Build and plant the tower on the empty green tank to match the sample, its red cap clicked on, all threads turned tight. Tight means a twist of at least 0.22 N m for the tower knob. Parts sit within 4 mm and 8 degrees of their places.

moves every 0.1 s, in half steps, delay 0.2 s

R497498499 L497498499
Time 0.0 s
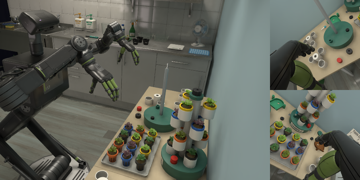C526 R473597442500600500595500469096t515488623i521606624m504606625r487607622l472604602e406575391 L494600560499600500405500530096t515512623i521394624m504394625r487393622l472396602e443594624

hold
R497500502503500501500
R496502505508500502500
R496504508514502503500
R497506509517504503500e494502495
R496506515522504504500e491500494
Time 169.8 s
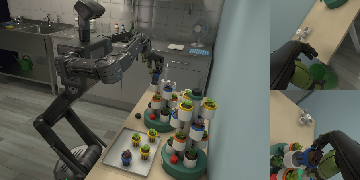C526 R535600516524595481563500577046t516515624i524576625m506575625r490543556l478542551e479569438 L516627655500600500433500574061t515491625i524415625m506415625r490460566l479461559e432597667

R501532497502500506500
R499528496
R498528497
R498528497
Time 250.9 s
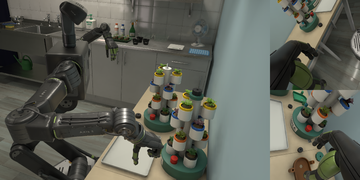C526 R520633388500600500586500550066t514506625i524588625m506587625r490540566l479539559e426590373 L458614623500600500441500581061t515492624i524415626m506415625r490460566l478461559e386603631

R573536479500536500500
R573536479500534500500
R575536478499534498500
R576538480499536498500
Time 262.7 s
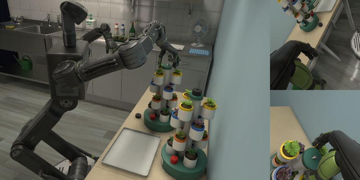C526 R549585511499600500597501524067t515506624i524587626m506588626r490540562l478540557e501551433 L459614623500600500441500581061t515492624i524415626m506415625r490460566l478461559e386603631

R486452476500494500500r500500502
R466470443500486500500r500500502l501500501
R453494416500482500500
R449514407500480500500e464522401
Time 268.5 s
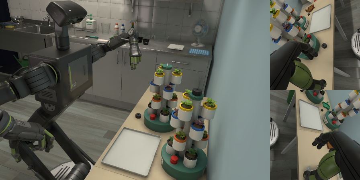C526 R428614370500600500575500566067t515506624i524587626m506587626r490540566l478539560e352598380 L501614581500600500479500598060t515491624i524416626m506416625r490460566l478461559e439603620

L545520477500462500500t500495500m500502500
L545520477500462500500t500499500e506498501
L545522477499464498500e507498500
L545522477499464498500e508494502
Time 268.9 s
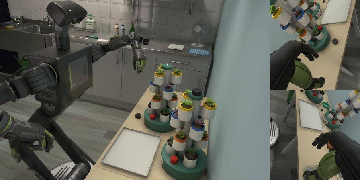C526 R428614370500600500575500566067t515506624i524587626m506587626r490540566l478539560e352598380 L511619577499600500453500588049t515485624i524421626m506421625r490460566l478461559e439602620

L542522476500462500500e511490502
L539520476500462500500e516490501
L538520474501462497500
L535522474501462497500
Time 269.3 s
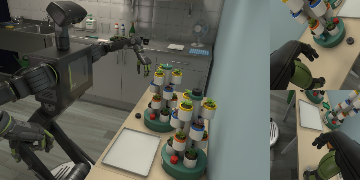C526 R428614370500600500575500566067t515506624i524587626m506587626r490540566l478539560e352598380 L520624572499600500430500572050t515486624i524421626m506421625r490460566l478461559e442600621

L531522474500464500500
L528522474500464500500
L524522471500462500500
L520520469499462498500
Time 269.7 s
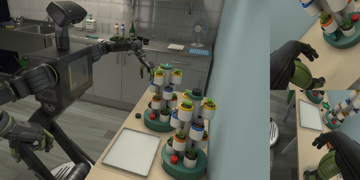C526 R428614370500600500575500566067t515506624i524587626m506587626r490540566l478539560e352598380 L527629566500600500413499550050t515486624i524421626m506421625r490460566l478461559e446597621

L516522470499462498500
L513522469500462500500
L509522467500462500500
L504522466500462500500
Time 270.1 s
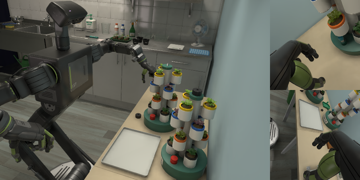C526 R428614370500600500575500566067t515506624i524587626m506587626r490540566l478539560e352598380 L530634560500600500403500524050t515486624i524421626m506421625r490460566l478461559e453592621

L501522466498462501500
L495520465498462501500
L491520462500462500500
L487522463500462500500e578470461
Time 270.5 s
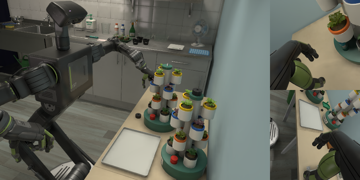C526 R428614370500600500575500566067t515506624i524587626m506587626r490540566l478539560e352598380 L531639552500600500400500496050t515486624i524421626m506421625r490460566l478461559e465587618

L481522462500462500500e581468452
L477522460500462500500
L475522459500462500500
L473522458498462501500
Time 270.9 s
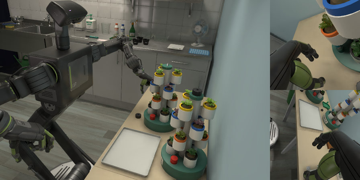C526 R428614370500600500575500566067t515506624i524587626m506587626r490540566l478539560e352598380 L527644544500600500405500468050t515486624i524421626m506421625r490460566l478461559e482581610

L475522459498462501500
L475524459500462500500
L473528458500462500500
L473540458498462501500
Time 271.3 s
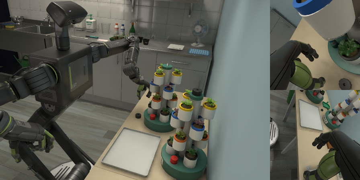C526 R428614370500600500575500566067t515506624i524587626m506587626r490540566l478539560e352598380 L521648535500600500418500442050t515486624i524421626m506421625r490460566l478461559e499578595

L476552461498464501500e547528420
L484564477500476500500
L493566490500490500500
L497544499
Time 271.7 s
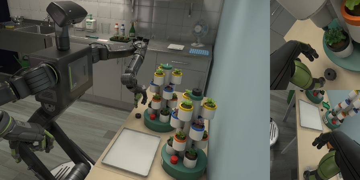C526 R428614369500600500575500566067t515506624i524587626m506587626r490540566l478539560e352598380 L516658526500600500436500423050t515486624i524421626m506421625r490460566l478461559e512583577

hold
hold
hold
hold
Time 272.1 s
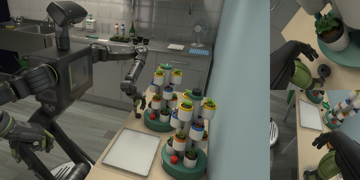C526 R428614370500600500575500566067t515506624i524587626m506587626r490540566l478539560e352598380 L515666525500600500438500421050t515486624i524421626m506421625r490460566l478461559e513589572

hold
L502500503
L502500506
hold
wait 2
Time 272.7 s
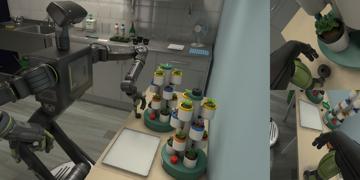C526 R428614369500600500575500566067t515506624i524587626m506587626r490540566l478539560e352598380 L515666526500600500438500422050t515486624i524421626m506421625r490460566l478461559e513589573

L500514500
L499528498498498501500
L497532499
L498530501
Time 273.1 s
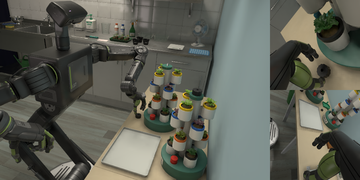C526 R428614369500600500575500566067t515506624i524587626m506587626r490540566l478539560e352598380 L515668526500600500438500421050t515486624i524421626m506421625r490460566l478461559e513589572

L498528501
L500524500
L501514502
hold
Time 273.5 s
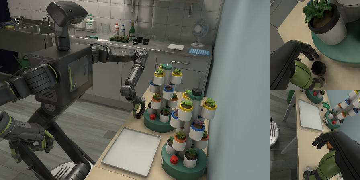C526 R428614369500600500575500566067t515506624i524587626m506587626r490540566l478539560e352598380 L515675525499600500439500421050t515486624i524421626m506421625r490460566l478461559e513593571

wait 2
Lt500495500i500505500m500505500
hold
Li500506500m500505500
Lt500496500i500506500m500505500
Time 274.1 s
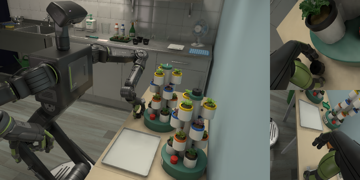C526 R428614369500600500575500566067t515506624i524587626m506587626r490540566l478539560e352598380 L515676526499600500439499421048t515485624i524422626m506422625r490460566l478461559e513595571

Lt500496500i500506500m500505500
Lt500496500i500506500m500505500
Lt500496500i500506500m500505500
Lt500499500i500502500m500501500
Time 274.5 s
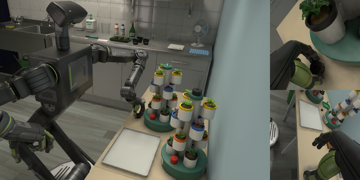C526 R428614369500600500575500566067t515506624i524587626m506587626r490540566l478539560e352598380 L515676526499600500439499421035t515479625i524430626m506429625r490460566l478461559e513595571

Lt501486497i499506498m500505498r500500499l501500499
Lt502473492i498511496m499510496r500500497l501500497
Lt503466488i498516495m499514494
Lt503468489r500500497
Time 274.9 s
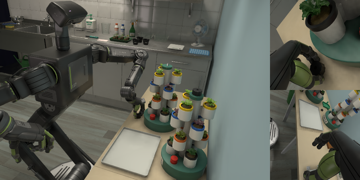C526 R428614369500600500575500566067t515506624i524587626m506587626r490540566l478539560e352598380 L515676526499600500439499421032t515479625i524432626m506431625r490460566l479461559e513595571

Lt503468489i498518495m500516494r500500497l500500498
Ll501499498
Lr500500497l501499498
Lt504468489r500500497l500499498
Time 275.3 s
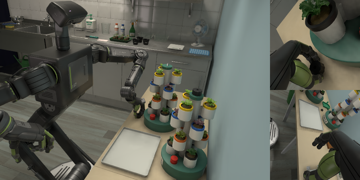C526 R428614369500600500575500566067t515506624i524587626m506587626r490540566l478539560e352598380 L515676526499600500439499421029t515476624i525433625m506431625r490460562l479461556e513595571

hold
Lr500499498l500500498
L501484502e501486502
L501458502e501470502
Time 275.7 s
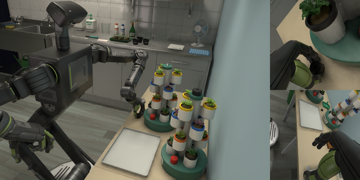C526 R428614369500600500575500566067t515506624i524587626m506587626r490540566l478539560e352598380 L515676526499600500439499421029t514477624i525434626m507432625r490460559l479459553e513595571

L502428503t505467489r499499499l500499499
L501406504502500499500
L500394507
L498392508500498500500t505467488r500499499e488428518
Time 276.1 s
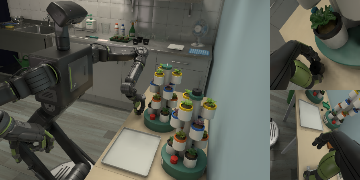C526 R428614369500600500575500566067t515506624i524587626m506587626r490540566l478539560e352598380 L515667526499600500439499421029t514477624i525434626m507432625r490459557l479459552e513589572

L498390511500496500500e483402511
L498390511500496500500e474388508
L496392512501496502500e463390510
L496392512501496502500e457404515
